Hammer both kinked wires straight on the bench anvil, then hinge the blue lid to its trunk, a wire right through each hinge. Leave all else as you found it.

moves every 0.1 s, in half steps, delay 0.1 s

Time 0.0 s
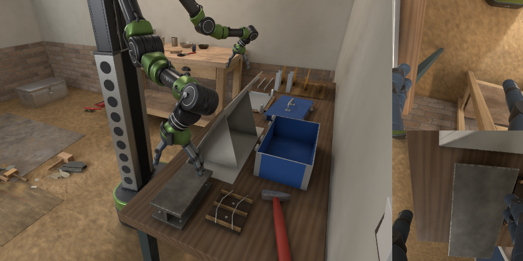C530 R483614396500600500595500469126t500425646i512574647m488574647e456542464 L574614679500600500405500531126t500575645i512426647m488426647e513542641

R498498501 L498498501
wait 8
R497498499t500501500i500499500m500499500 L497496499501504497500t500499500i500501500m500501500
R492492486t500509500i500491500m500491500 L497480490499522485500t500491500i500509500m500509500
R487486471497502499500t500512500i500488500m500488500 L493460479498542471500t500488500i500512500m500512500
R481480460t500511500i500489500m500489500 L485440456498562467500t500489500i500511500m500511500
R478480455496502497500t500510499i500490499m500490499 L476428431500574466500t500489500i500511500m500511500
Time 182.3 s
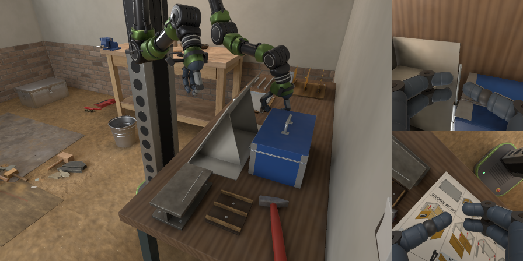C530 R496573439498600502467497594013t500484630i512514631m488514630e443552517 L579614486478597513585526454012t500515629i512486631m488486631e533543561

L542504573
L540508549
L533512519
L525514496
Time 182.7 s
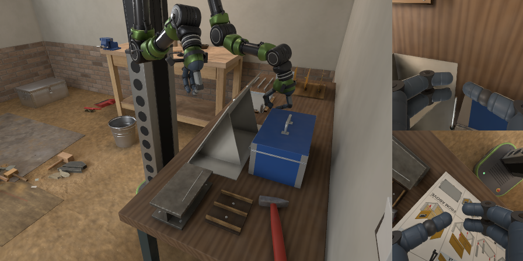C530 R496573440498600502467498594013t500484630i512514631m488514630e443552517 L586614497478597512585526455012t500515629i512486631m488486631e533546568

L516512483
L503506476
L488504470
L478500459
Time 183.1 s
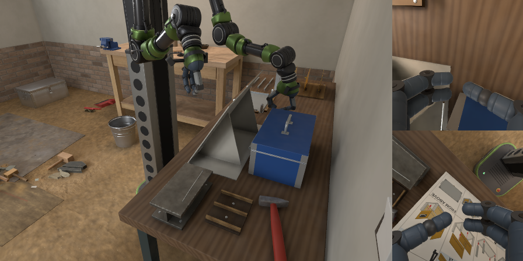C530 R496573439498600502467497594013t500484630i512514631m488514630e443552517 L589617495477597513585526455012t500515629i512486631m488486631e536544565

L474498455
L473498458
L479498466
L484500475
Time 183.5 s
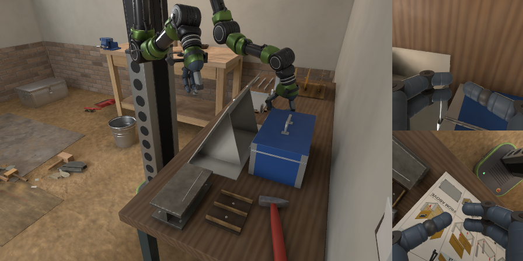C530 R496573439498600502467498594013t500484630i512514631m488514630e443552518 L586617489478597513585526455012t500515629i512486631m488486631e536542561

L491498487
L498498501
L502498508
hold
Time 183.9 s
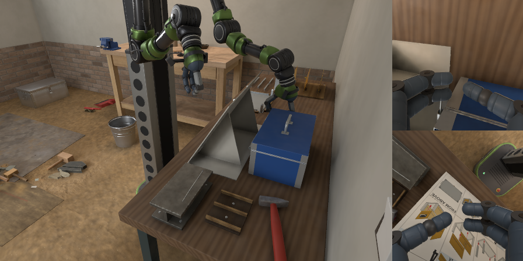C530 R496573439498600502467497594013t500484630i512514631m488514630e443552517 L584617486478597513585526455012t500515629i512486631m488486631e536541558

hold
L500498504
hold
hold
hold
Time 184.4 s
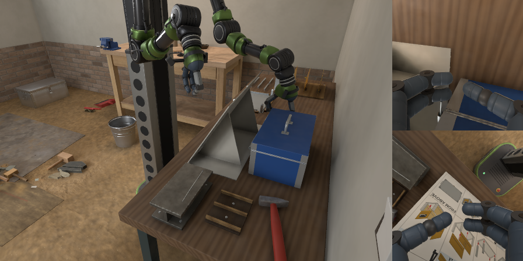C530 R496573439498600502467497594013t500484630i512514631m488514630e443552518 L584617487478597513585526455012t500515629i512486631m488486631e536541559

L504480512
L508460519
L517422523496500497500
L521390523494500494500
L528366523494500489500
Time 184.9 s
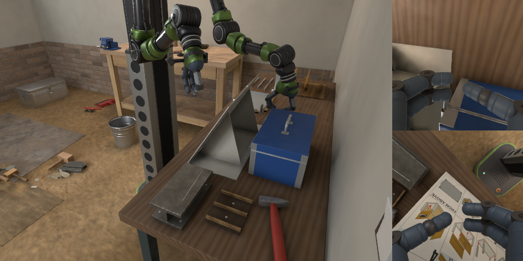C530 R496573439498600502467497594013t500484630i512514631m488514630e443552517 L585612488478597512585525455012t500515629i512486631m488486631e536542561

L529356525494500489500
L527356533494500489500
L520356541493500488500
L504360554493500488500
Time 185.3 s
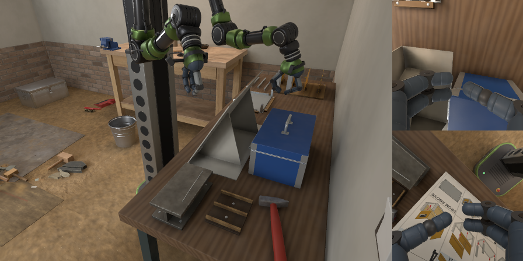C530 R496573439498600502467497594013t500484630i512514631m488514630e443552517 L590591492483598509587519454012t500515629i512486631m488486631e535544565

L485364565495500487500
L466372575496500488500
L452384576497500490500
L459418558
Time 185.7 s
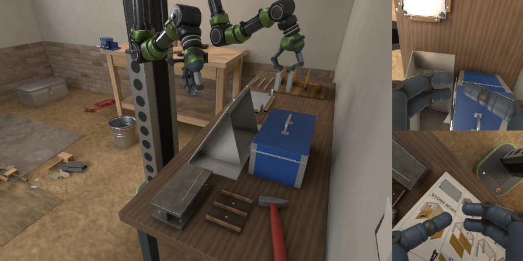C530 R496573439498600502467497594013t500484630i512514631m488514630e443552517 L590570500490599505588511453012t500515629i512486631m488486631e532546570

L472454536
hold
hold
L499498503
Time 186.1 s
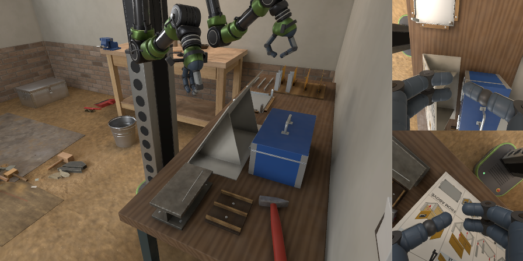C530 R496573440498600502467498594013t500484630i512514631m488514630e443552517 L585560507493600504588508453012t500515629i512486631m488486631e530548573

hold
hold
B498497503
B495492507
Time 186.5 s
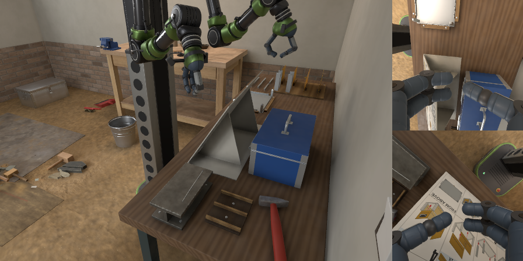C530 R496573439497600502467497594013t500484630i512514631m488514630e443552517 L585560507493600505588509453012t500515629i512486631m488486631e530548573

B491485513
B487478519
B483471525
B480465529
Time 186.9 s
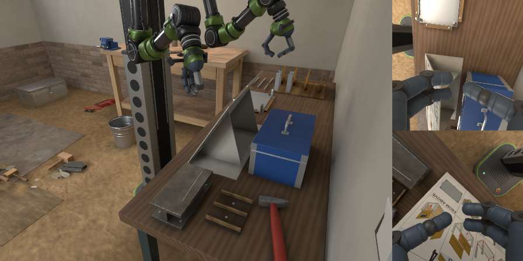C530 R495573438497600501464498593013t500484630i512514631m488514630e439552514 L582560509492600504589509456012t500515629i512486631m488486631e524548572

B478460534
B475455539
B473451543
B470447546
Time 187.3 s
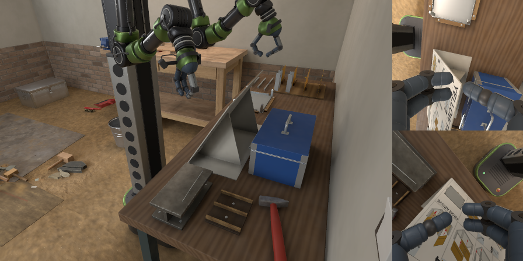C530 R490573432497600501455498589013t500484630i512514631m488514630e428552502 L569560511492600503593509465012t500515629i512486631m488486631e506548568

B469443549
B467439552
B466437554
B464435555
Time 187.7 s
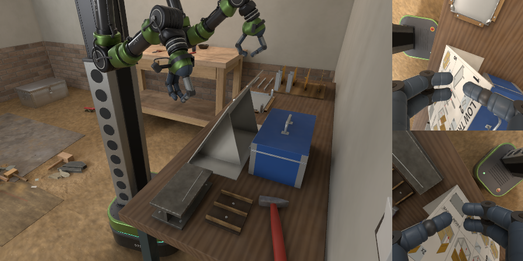C530 R486573424497600501443498582013t500484630i512514631m488514630e414552484 L553560513492600502597509479012t500515629i512486631m488486631e482548560

B464434556
B464433556
B465434556
B465435555
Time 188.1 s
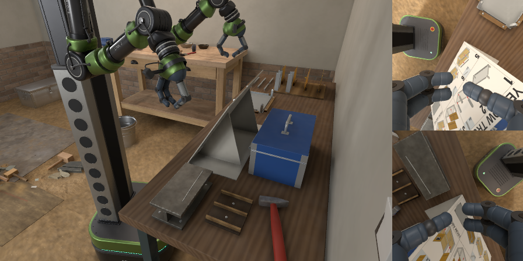C530 R481573412497600500430498572013t500484630i512514631m488514630e401553460 L533560511492600501599509495012t500515629i512486631m488486631e456548547

B466437554
B467439552
B469442550
B470446547
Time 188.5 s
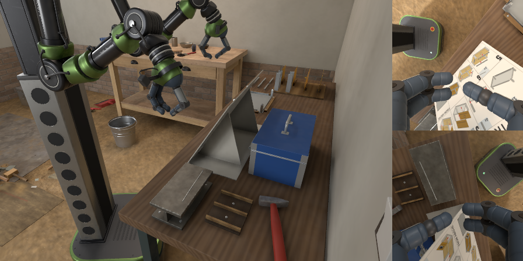C530 R479573400497600500420497560013t500484630i512514631m488514630e392553436 L515560506491600500599509510012t500515629i512486631m488486631e433548530

B472451543
B475455539
B478460535
B480465530
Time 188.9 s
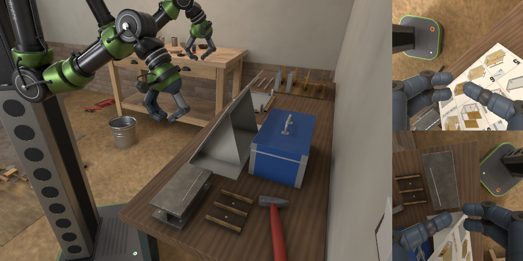C530 R479573390497600500412498548013t500484630i512514631m488514630e387553411 L499560500492600499597508524012t500515629i512486631m488486631e414548511

B483472525
B487478519
B491484514
B494490508
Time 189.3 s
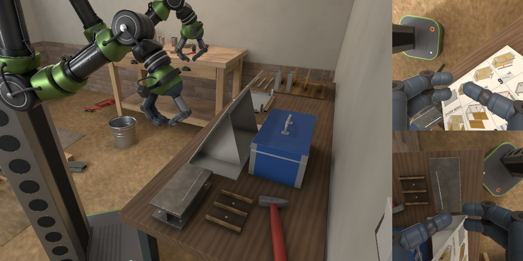C530 R479573385497600500409497542013t500484630i512514631m488514630e387553403 L493560496492600498595508530012t500515629i512486631m488486631e408548503

hold
hold
hold
hold
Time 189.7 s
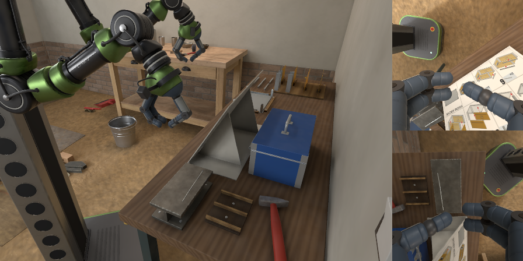C530 R479573385497600500409497541013t500484630i512514631m488514630e386553400 L491560496492600498595509531012t500515629i512486631m488486631e406548501

hold
hold
hold
hold
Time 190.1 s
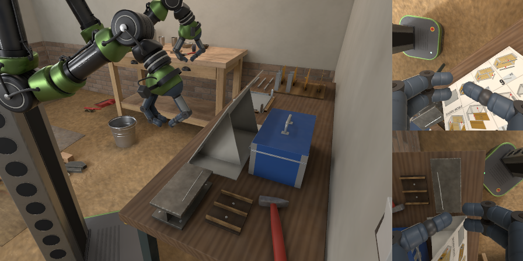C530 R479573385497600499409497541013t500484630i512514631m488514630e386552400 L491560496492600498595509531012t500515629i512486631m488486631e406548501

hold
hold
R508534494
R517568484
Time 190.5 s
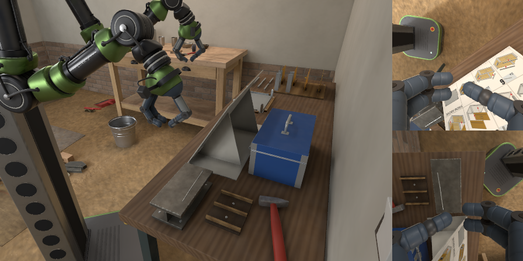C530 R479573385497600499409498541013t500484630i512514631m488514630e386552400 L491560496492600498595509531012t500515629i512486631m488486631e406548501

R525598475501500497500
R528610471
R530614472500502496500
R530616472
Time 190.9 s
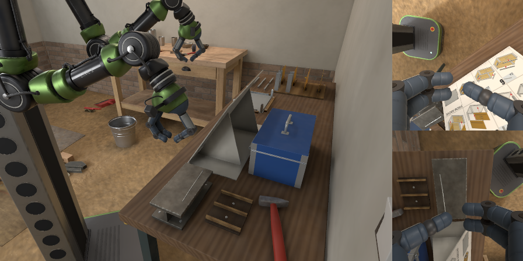C530 R483585382497600500409498541013t500484630i512514631m488514630e386552401 L491560496492600498595509531012t500515629i512486631m488486631e406548501

R529614473
R527616474
R523616476500502496500
R519612481
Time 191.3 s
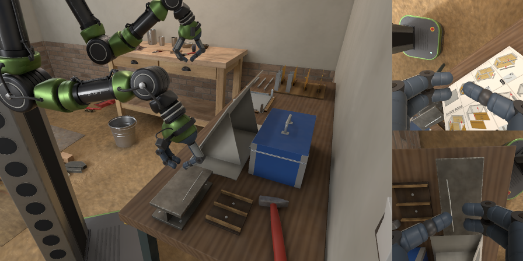C530 R488603377498600500409498542013t500484630i512514631m488514630e388553401 L491560496492600498595509531012t500515629i512486631m488486631e406548501

R513582486
hold
R501518497
hold
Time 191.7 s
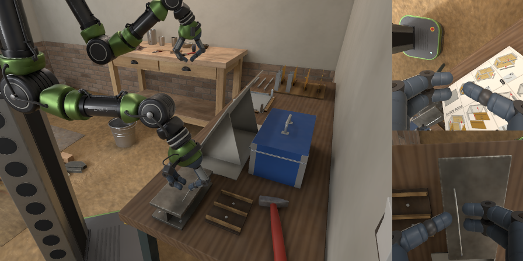C530 R491618375500600500409500542013t500484630i512514631m488514630e391553401 L491560496492600498595509531012t500515629i512486631m488486631e406548501

hold
hold
R498512501500498500500
R497526499
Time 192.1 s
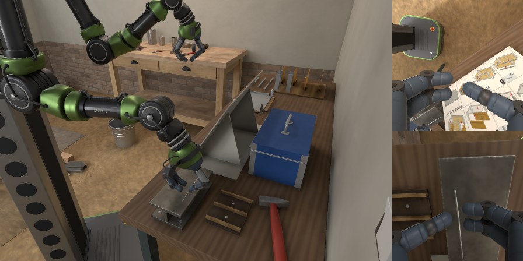C530 R491619375500600500409500542013t500484630i512514631m488514630e391553401 L491560496492600498595509531012t500515629i512486631m488486631e406548501

R497534499
R497534499
R497522499
hold
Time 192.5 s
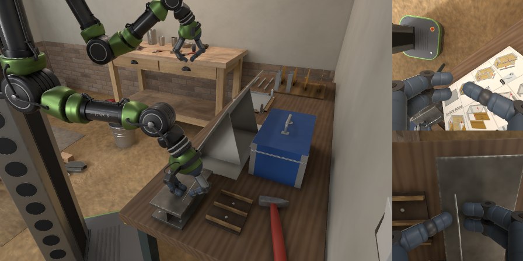C530 R491623374500600500409500542012t500485629i512514631m488514630e391553401 L491560496492600498595509531012t500515629i512486631m488486631e406548501

R494510501
Rt500498502
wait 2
Rt500503501i500495500m500495500
hold
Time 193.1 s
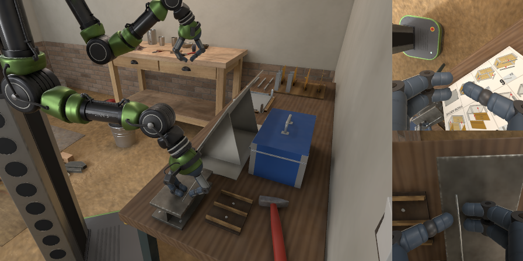C530 R491623374501600499409501542012t500486628i512514630m488514630e392553401 L491560496492600498595509531012t500515629i512486631m488486631e406548501

hold
Rt500503502i500496501m500496501
Ri500496501m500496501
Rt500503502i500496501m500496501
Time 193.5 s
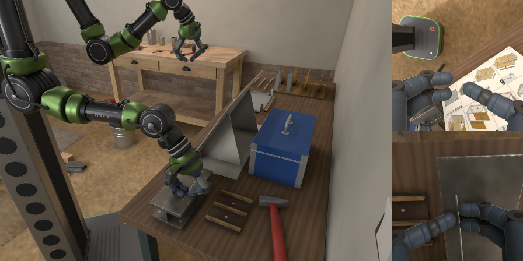C530 R491623374500600500409501542002t500490628i512509630m488509630e392553401 L491560496492600498595509531012t500515629i512486631m488486631e406548501

Rt500503501i500496500m500496500
Rt500503501
Rt500502499i500497499m500497499
Rt500506495i500494496m500494496
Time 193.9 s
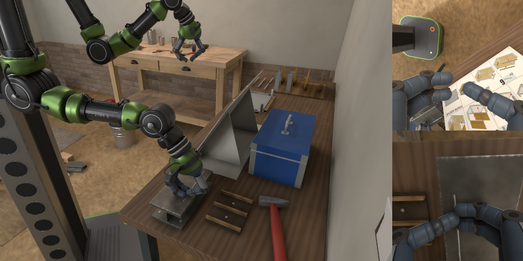C530 R491623374500600500409501542000t500494628i512505630m488505630e392553401 L491560496492600498595509531012t500515629i512486631m488486631e406548501

Rt500510493i500491494m500491494
hold
hold
hold
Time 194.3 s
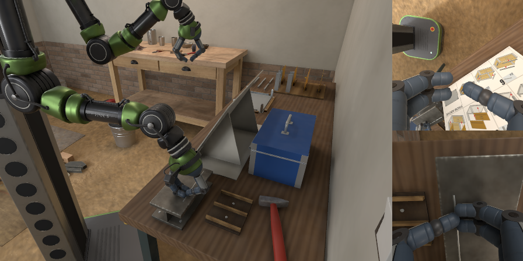C530 R491624375500600500409500542000t500494627i512505630m488505630e392553401 L491560496492600498595509531012t500515629i512486631m488486631e406548501

R496498502
R496488502
R496472502
R503458501
R527446508504502507500
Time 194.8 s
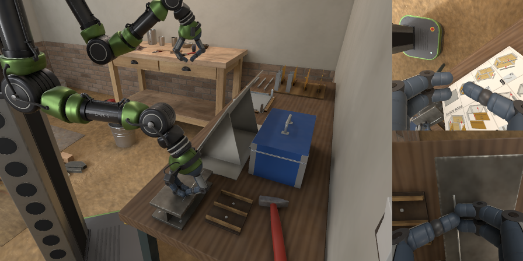C530 R491623375500600500409500542000t500494627i512505630m488505630e391553401 L491560496492600498595509531012t500515629i512486631m488486631e406548501

R556442520506502515500
R586448529509502520500
R604462533510502522500
R612478535510504522500
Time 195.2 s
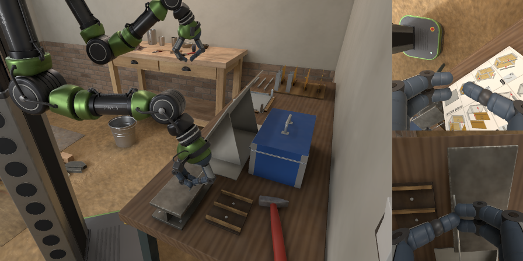C530 R497615377494600502410494542000t500494627i512505630m488505630e399554399 L491560496492600498595508531012t500515629i512486631m488486631e406548501

R615490536510504522500
R614502539510504522500
R609508539510504522500
R584506539507504517500
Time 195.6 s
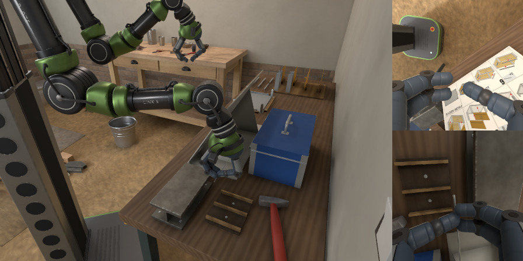C530 R514613382482598507412481543000t500494627i512505630m488505630e423551396 L491560496492600498595509531012t500515629i512486631m488486631e406548501

R556502536
R528500526502500504500
R509498518
hold
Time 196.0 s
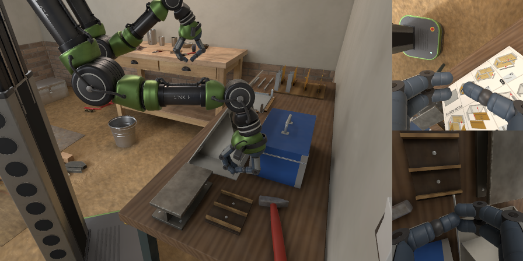C530 R526614388474596510414473544000t500494627i512505630m488505630e438546396 L491560496492600498595509531012t500515629i512486631m488486631e406548501

hold
R498498501
hold
hold
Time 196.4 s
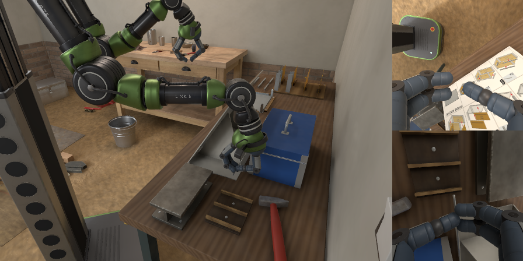C530 R526614389475596511414473543000t500494627i512505630m488505630e439546396 L491560496492600498595509531012t500515629i512486631m488486631e406548501

R502498504500502500500
R506498506
R507498510
R507498512
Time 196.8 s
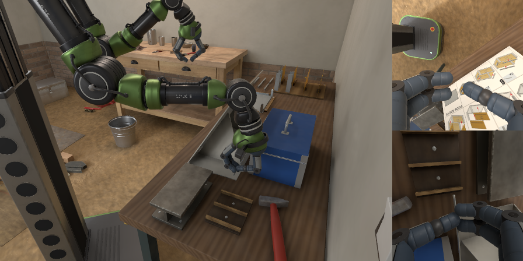C530 R527614389475596511414473544000t500494627i512505630m488505630e439546396 L491560496492600498595509531012t500515629i512486631m488486631e406548501

R508498514
R507498517
R509498520
R510498522
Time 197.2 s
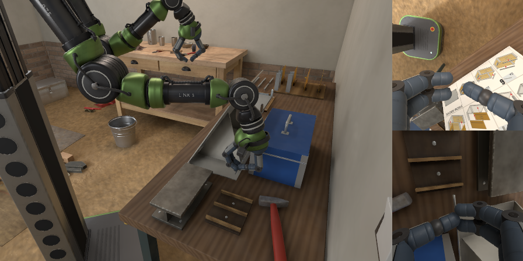C530 R528614391475596511415472544000t500494627i512505630m488505630e441545397 L491560496492600498595509531012t500515629i512486631m488486631e406548501

R511498524
R512498526
hold
R502498512
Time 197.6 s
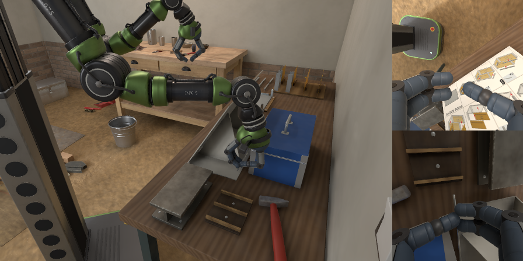C530 R530614394475596511415473544000t500494627i512505630m488505630e443544398 L491560496492600498595509531012t500515629i512486631m488486631e406548501

hold
hold
R498498501
hold
R500498504
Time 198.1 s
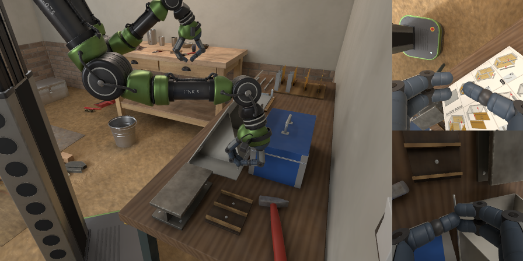C530 R531614396475596511415473544000t500494627i512505630m488505630e443544398 L491560496492600498595509531012t500515629i512486631m488486631e406548501

R509498520
R519498540
R528498556
R531498563
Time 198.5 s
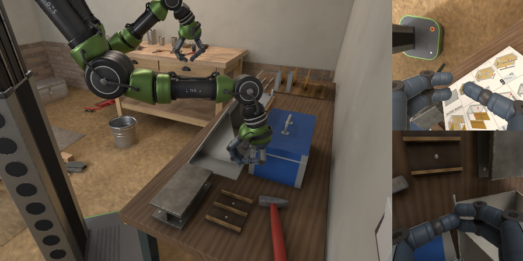C530 R532614399475596511415473544000t500494627i512505630m488505630e445543399 L491560496492600498595509531012t500515629i512486631m488486631e406548501

R532498564
R531498563
R523498547
Rt500509495i500490494m500490494
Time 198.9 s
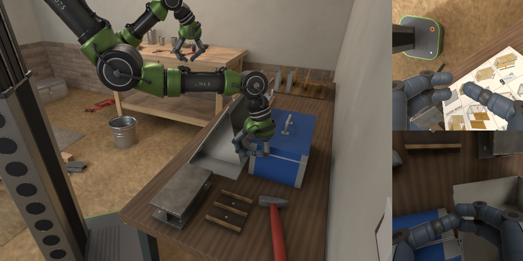C530 R538614409475596511415472544000t500494627i512505630m488505630e451540402 L491560496492600498595509531012t500515629i512486631m488486631e406548501

hold
R497498504
hold
hold
Rt500507496i500493495m500492495
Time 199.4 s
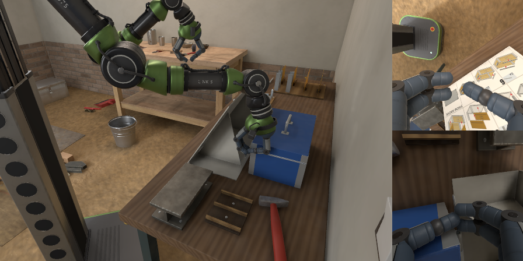C530 R539614411475596511415473544000t500494628i512505631m488505630e453539404 L491560496492600498595509531012t500515629i512486631m488486631e406548501

Rt500502498i500497498m500497498
Rt500499500i500501500m500501500
Rt500498500i500502500m500502500
Rt500496500i500504500m500504500
Rt500492501i500509500m500509500
hold
